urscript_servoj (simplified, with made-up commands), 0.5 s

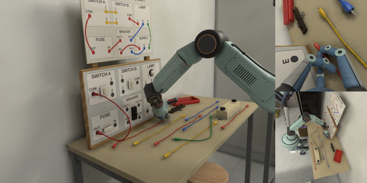R joints -3 29 93 119 -52 118, 574 -143 20, 21 -68 -71, -21 68 -71, 13, tips 0 28 100, 8 -1 142, -7 0 141. Torso joints 92. Base. Camera -84 804 425, 65 -73 -21, -75 -66 -6
servoj([-0.0497, 0.5011, 1.6153, 2.0717, -0.9095, 2.0626])
rq_move(232)
set_thumb([0.000, 0.028, 0.100])
set_index([0.008, -0.001, 0.142])
set_middle([-0.007, 0.000, 0.141])
set_torso([0.092])
set_base([0.000, 0.000, 0.0000])

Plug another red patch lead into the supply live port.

servoj([-0.0508, 0.4735, 1.6064, 2.0964, -0.9284, 2.0245])
rq_move(236)
set_index([-0.005, -0.002, 0.136])
set_middle([0.006, -0.002, 0.134])
set_base([0.000, 0.000, -0.0002])
